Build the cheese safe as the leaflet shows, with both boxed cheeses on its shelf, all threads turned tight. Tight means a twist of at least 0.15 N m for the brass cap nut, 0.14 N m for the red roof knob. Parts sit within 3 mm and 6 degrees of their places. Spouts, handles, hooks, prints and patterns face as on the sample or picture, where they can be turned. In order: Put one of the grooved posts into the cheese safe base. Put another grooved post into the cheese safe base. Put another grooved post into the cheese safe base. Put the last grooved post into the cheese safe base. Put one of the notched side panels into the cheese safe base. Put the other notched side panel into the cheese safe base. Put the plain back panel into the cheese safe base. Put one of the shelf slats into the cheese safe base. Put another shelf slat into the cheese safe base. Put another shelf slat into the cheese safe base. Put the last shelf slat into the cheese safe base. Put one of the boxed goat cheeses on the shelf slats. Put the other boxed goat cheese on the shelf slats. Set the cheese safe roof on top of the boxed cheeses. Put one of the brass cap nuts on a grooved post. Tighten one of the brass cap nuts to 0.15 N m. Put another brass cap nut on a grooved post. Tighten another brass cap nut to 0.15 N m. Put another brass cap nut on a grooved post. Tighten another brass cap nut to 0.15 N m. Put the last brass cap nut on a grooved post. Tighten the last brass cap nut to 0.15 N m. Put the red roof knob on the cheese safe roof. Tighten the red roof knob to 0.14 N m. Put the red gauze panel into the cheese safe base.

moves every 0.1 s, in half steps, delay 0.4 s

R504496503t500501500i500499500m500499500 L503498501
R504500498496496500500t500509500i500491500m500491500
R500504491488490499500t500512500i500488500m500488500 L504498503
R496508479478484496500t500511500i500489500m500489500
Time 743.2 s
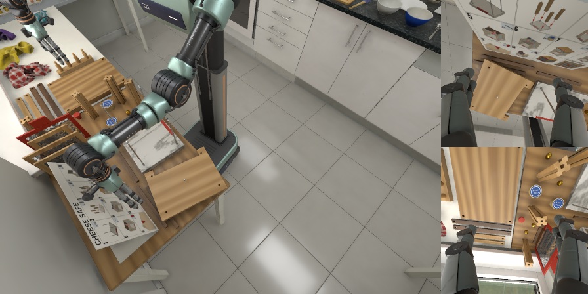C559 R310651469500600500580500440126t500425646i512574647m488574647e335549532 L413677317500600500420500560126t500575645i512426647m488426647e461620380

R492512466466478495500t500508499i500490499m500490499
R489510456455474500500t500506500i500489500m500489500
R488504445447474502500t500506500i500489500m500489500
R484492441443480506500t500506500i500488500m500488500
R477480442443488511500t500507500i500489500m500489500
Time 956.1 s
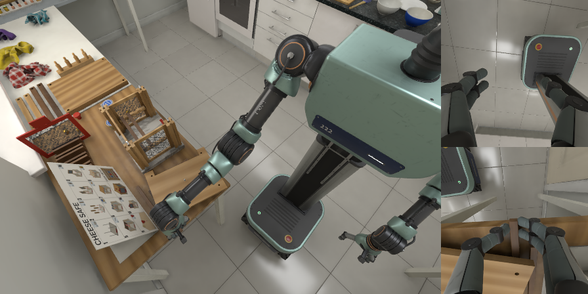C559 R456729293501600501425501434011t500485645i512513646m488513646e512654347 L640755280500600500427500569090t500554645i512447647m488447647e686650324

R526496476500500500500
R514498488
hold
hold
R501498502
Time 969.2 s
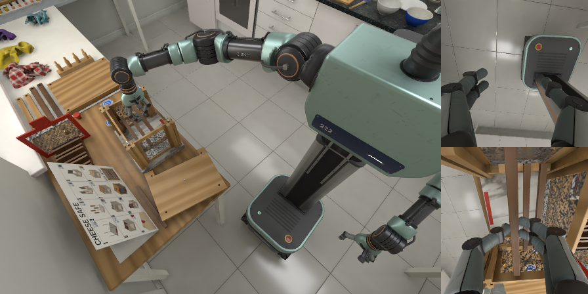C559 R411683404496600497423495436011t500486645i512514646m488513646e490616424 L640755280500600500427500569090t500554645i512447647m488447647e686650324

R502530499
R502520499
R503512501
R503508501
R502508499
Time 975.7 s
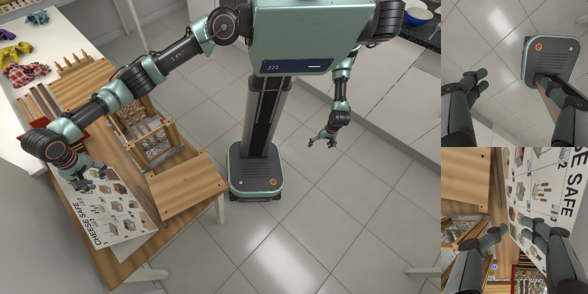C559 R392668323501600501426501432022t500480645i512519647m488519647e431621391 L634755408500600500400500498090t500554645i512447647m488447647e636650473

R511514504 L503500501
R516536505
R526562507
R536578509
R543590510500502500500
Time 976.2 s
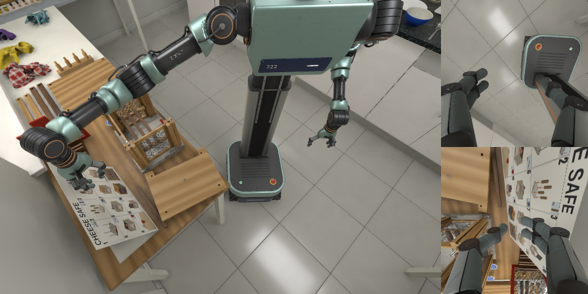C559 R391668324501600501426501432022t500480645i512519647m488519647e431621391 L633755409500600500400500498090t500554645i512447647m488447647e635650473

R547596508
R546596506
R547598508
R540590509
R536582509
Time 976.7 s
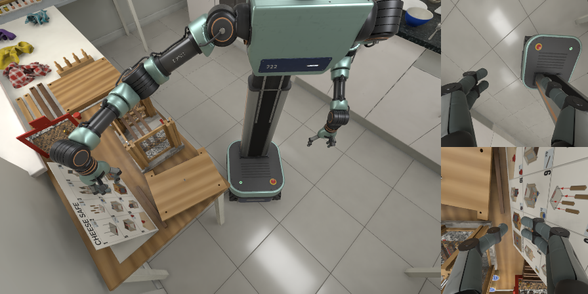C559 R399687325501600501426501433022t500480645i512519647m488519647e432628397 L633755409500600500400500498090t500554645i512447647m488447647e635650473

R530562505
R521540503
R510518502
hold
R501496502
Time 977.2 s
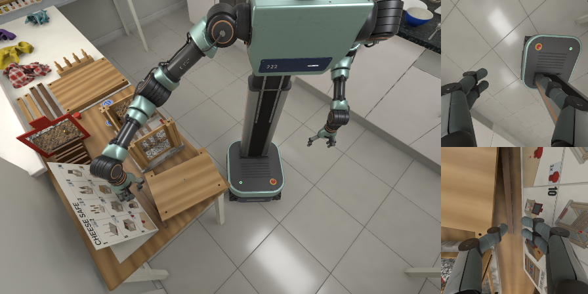C559 R410713327501600501426502433022t500480645i512519647m488519647e440641399 L633755409500600500400500498090t500554645i512447647m488447647e635650473

hold
R501500502
R498510501500502500500
R498524501
R499534503
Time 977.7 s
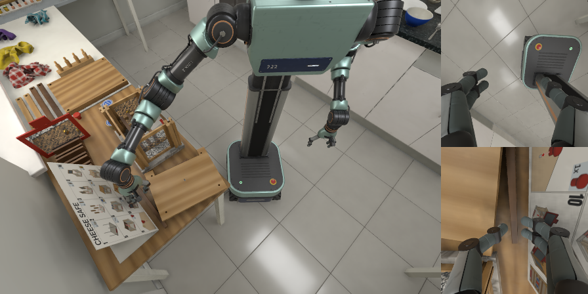C559 R413718327501600501426501433022t500480645i512519647m488519647e442644399 L633755409500600500400500498090t500554645i512447647m488447647e635650473

R501536502
R501528502500500500500
R503518501
hold
R503504501
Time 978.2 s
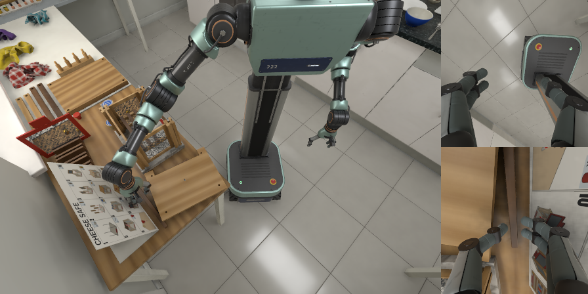C559 R412724327501600501425502434022t500480645i512519647m488519647e444645397 L633755409500600500400500498090t500554645i512447647m488447647e635650473

Rt500499500
hold
Rt500502500i500497500m500497500
Rt500504500i500496500m500495500
Ri500496500
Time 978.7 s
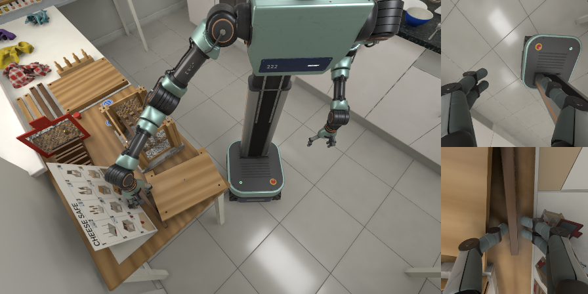C559 R412728327501600501425502434021t500481645i512518646m488519646e446647394 L633755409500600500400500498090t500554645i512447647m488447647e635650473

R501498502t500504500i500496500m500495500
Rt500499500i500495500m500495500
R501500502i500499500m500499500
Rt500503499i500498499m500498499
Rt500508497i500497498m500497498
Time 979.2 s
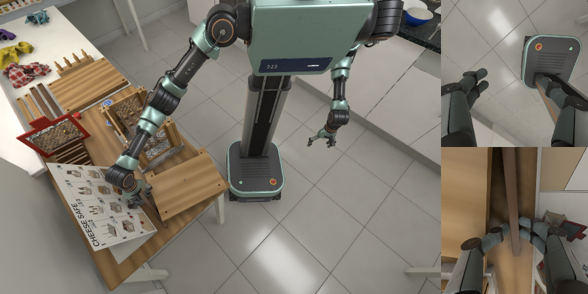C559 R412728327501600501425502434014t500484645i512515646m488515647e447647394 L633755409500600500400500498090t500554645i512447647m488447647e635650473

R501502502t500510497i500495498m500495498
hold
hold
R501502502m500494498
Rt500507497
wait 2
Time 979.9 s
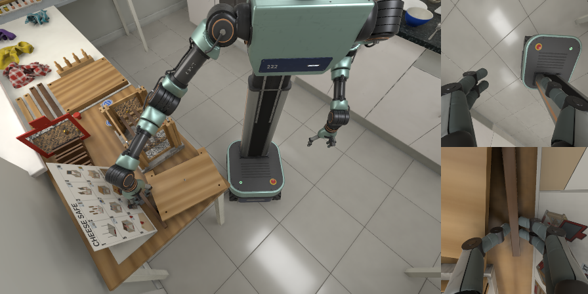C559 R412728327501600501425502434011t500485645i512513646m488514646e447647394 L633755409500600500400500498090t500554645i512447647m488447647e635650473

hold
R499498503500504500500
R499496503500508500500
R499484503500510500500
R499470503500510500500
R499462503500506500500
R501464502
R501476502
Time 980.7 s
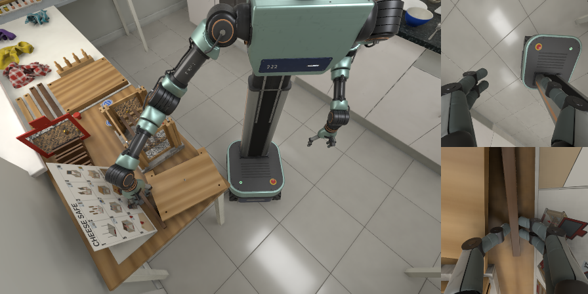C559 R412728328501600501423502437011t500485645i512513646m488514646e446647395 L633755409500600500400500498090t500554645i512447647m488447647e635650473

hold
hold
hold
hold
R504488504
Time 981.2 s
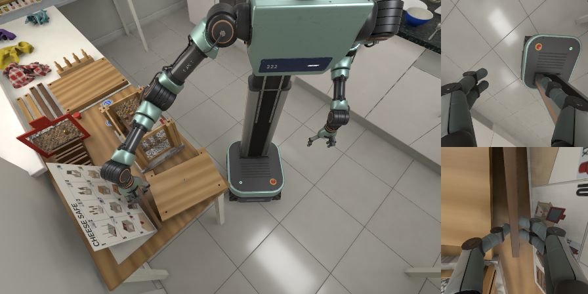C559 R412721328501600501420502439011t500486645i512514646m488514646e443644398 L633755409500600500400500498090t500554645i512447647m488447647e635650473

R506478508
R505474511
R506476512
R506476512
R507478510
R505486506
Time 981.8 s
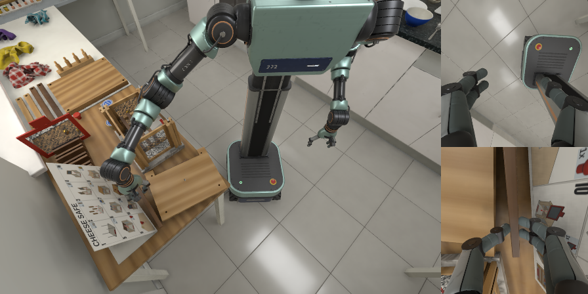C559 R412718329501600501420502439011t500486645i512514646m488514646e442643400 L633755409500600500400500498090t500554645i512447647m488447647e635650473

hold
hold
hold
R517490507
R537482515498496501500
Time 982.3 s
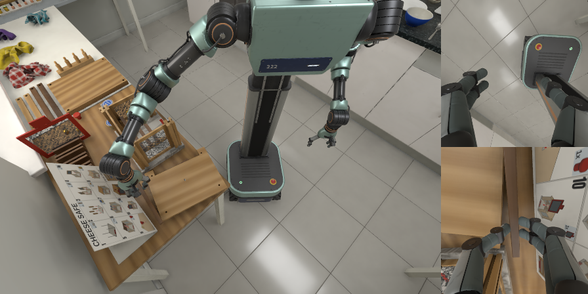C559 R413714331501600501420502439011t500486645i512514646m488514646e438640404 L633755409500600500400500498090t500554645i512447647m488447647e635650473

R560472526496494502500
R580464534495492503500
R591460539495490503500
R594458540495490503500
R595458537495490503500
R597458536496490502500i500494497m500495498
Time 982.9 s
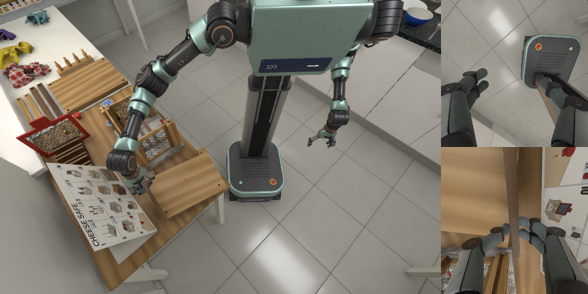C559 R421711334500600500422500438011t500486645i512514646m488514646e435637411 L633755409500600500400500498090t500554645i512447647m488447647e635650473

R592460536496490502500
R585464535496490500500
R565472527497492499500
R545480518498494501500e499482489
R521490507e501510506
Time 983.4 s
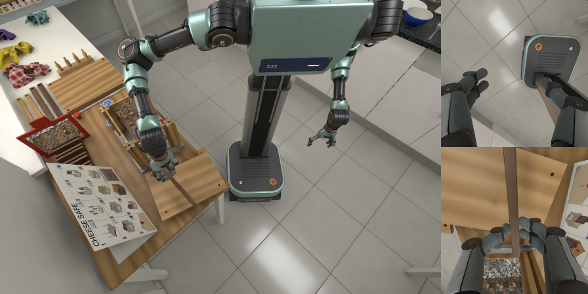C559 R446700344497600494428494430011t500486645i512514646m488514646e424616418 L633755409500600500400500498090t500554645i512447647m488447647e635650473

R505496502499500498500
Re499500498
hold
hold
hold
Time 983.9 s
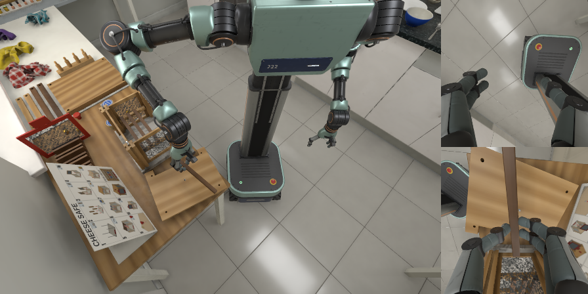C559 R462694350496600492433491426011t500486645i512513646m488514646e421601412 L633755409500600500400500498090t500554645i512447647m488447647e635650473

hold
R500494500e499498498 L500496500
R500484500e500486500 L500486500e500488500
R503470501e500472500 L501472502e500472500
R503456501e499452494 L501458502e501460502
R501446502e499430485 L503448501e504452503
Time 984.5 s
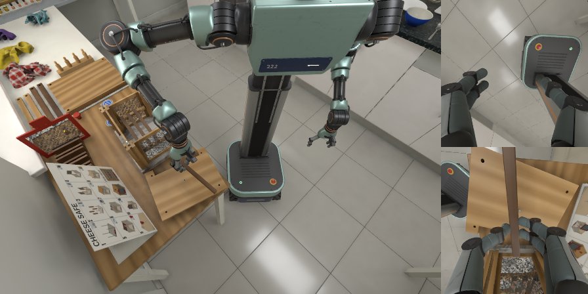C559 R461694350496600492433491426011t500486645i512513646m488514646e421601412 L633755409500600500400500498090t500554645i512447647m488447647e635649473

R501442502e500428482 L503444501e504450504
R501446502e500442491 L502448499e504452503
R500454504e499456498 L500456500e500458500
R500454504e500458500 L500456500e500458500
R499452503e500456500 L501454502e500456500
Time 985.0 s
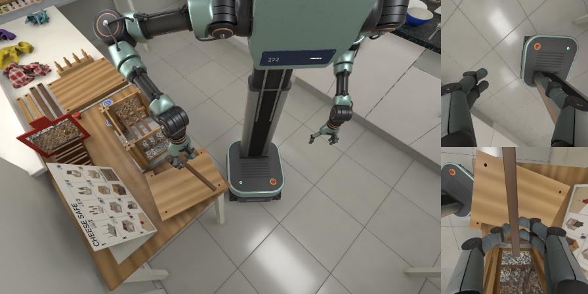C559 R461685350496600492433491426011t500486645i512513646m488514646e421590411 L633746409500600500400500498090t500554645i512447647m488447647e635641474

R499452503e500456500 L501454502e500456500
R501454502e500458500 L503458501e500456500
R501462502e500476513 L502466499e497460495
R499478503e501500520 L500480500e496474496
Re501508511
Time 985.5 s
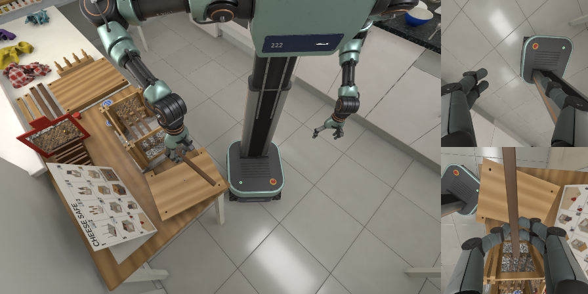C559 R461672350496600492433491426011t500486645i512513646m488514646e421576410 L633732409500600500400500498090t500554645i512447647m488447647e636628474

Re501504502 L501498502
Re498500496
Re499500498
Re499500498
Re499500498
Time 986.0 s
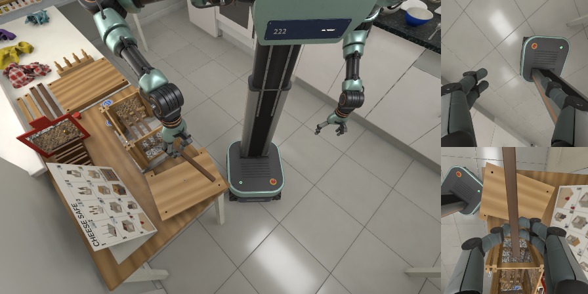C559 R461664350496600492433491426011t500486645i512513646m488514646e421571413 L633725409500600500400500498090t500554645i512447647m488447647e635620473

Re499500498
B499499499
B495493496
B488483491
B481473486
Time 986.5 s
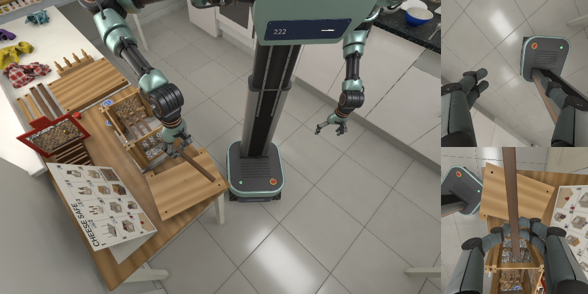C559 R461664350496600492433491426011t500486645i512513646m488514646e421571412 L633725409500600500400500498090t500554645i512447647m488447647e635620473

B475465481
B469458478
B465453475
B462449472
B462448471
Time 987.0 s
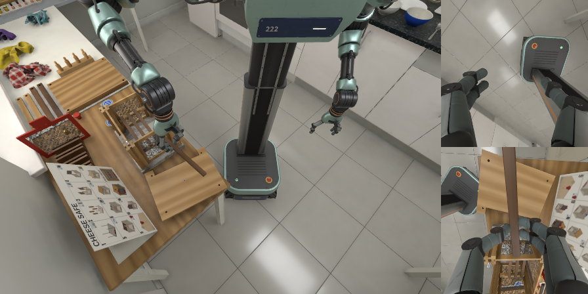C559 R451664358495600492431491429011t500486645i512513646m488514646e414571421 L625726412500600500400500501090t500554645i512447647m488447647e629620476

B462448472
B464451474
B468456476
B472462478
B478470483
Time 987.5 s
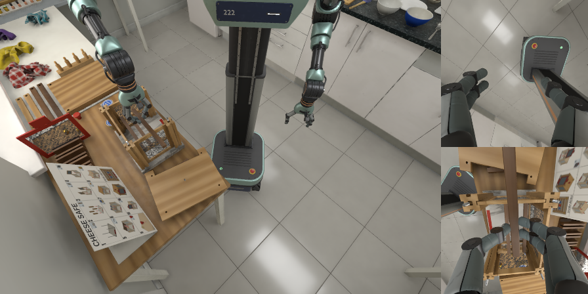C559 R416664390495600492424491436011t500486645i512513646m488514646e388571454 L594725426500600500401500511090t500554645i512447647m488447647e607620488

B484478488
B491487493
hold
hold
R514504493501500502500 B500500500
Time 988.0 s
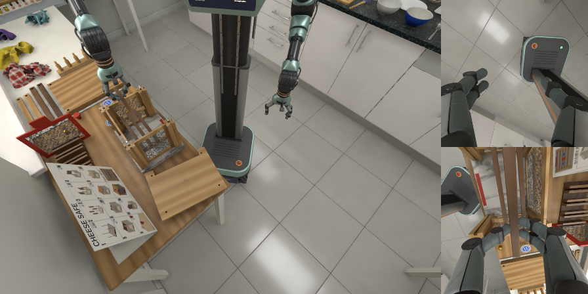C559 R391664419495600492419491442011t500486645i512513646m488514646e367571486 L572725440501600500402501519090t500554645i512447647m488447647e589620500

R522510500499498503500
R528516511496496502500
R536520513497496504500
R547524508498496505500
R555526503498496505500
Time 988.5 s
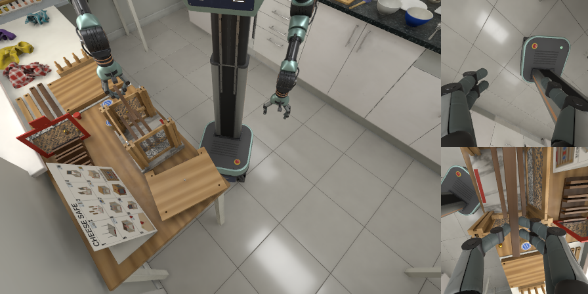C559 R392665419494600493418491443011t500486645i512514646m488514646e366578494 L571725440500600500402500520090t500554645i512447647m488447647e587620502

R557524502498496505500
R547520503498496505500
R529512503
R511506504
R501502502
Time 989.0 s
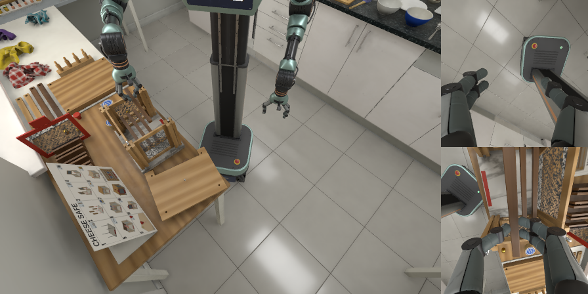C559 R402671422491599490421487440011t500486645i512513646m488514646e387612504 L570725441500600500402500520090t500554645i512447647m488447647e586620502

hold
hold
hold
R503500501
R500510500501500497500
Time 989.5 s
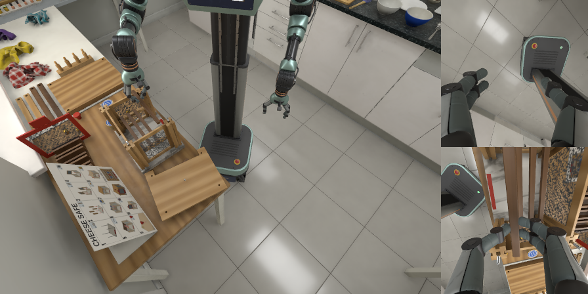C559 R408674423489599489422485439011t500486645i512513646m488514646e402625507 L570725441500600500402500520090t500554645i512447647m488447647e586620502

R499522498502500495500
R499532498503500496500
R500540500
R503544501
R503544501
